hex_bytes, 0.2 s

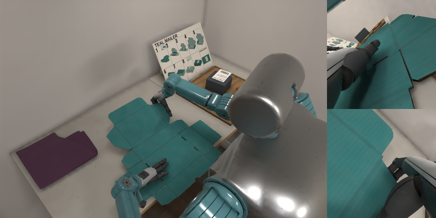R -8 941 1023, 12 98 -15, -61 19 77, 96, tips 17 -31 114, 23 81 105, 5 84 111. L -41 1029 648, 22 94 27, -56 35 -75, 27, tips 56 -104 75, 27 -140 101, 5 -152 105. Base. Camera 1818, 0 67 74, 100 0 0

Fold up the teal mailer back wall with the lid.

8008008008008008000008008008008008008008008008007F98718CE7F97F97F9B468008008008007F27F37FC7F07F6800800800
